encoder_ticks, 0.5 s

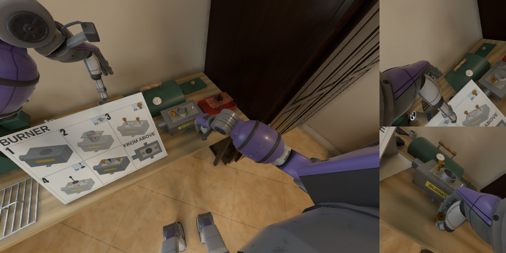R joints 25 38 -34 113 19 -64 30, 429 -158 36, 0 0 -100, 97 23 0, 21, tips 15 27 124, 24 63 126, 6 64 126, -10 40 66. L joints 80 39 -46 118 48 -105 54, 493 141 333, 0 0 -100, -100 0 0, 96, tips 15 12 123, 21 -106 124, 4 -106 125, -13 -107 122. Torso joints 498. Base. Head -14 56. Camera 116 -18 580, 54 -14 -83, -25 -97 0
2337,2475,1667,3336,2260,1316,2390,21,15,27,124,24,63,126,6,64,126,-10,40,66,2961,2494,1530,3394,2591,858,2667,96,15,12,123,21,-106,124,4,-106,125,-13,-107,122,498,0,0,2048,1883,2683

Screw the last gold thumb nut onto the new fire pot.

2332,2473,1666,3328,2255,1326,2389,2,17,47,118,22,50,122,5,54,122,-10,40,63,2961,2494,1530,3394,2591,858,2667,96,15,12,123,21,-106,124,4,-106,125,-13,-107,122,498,0,0,2048,1884,2683
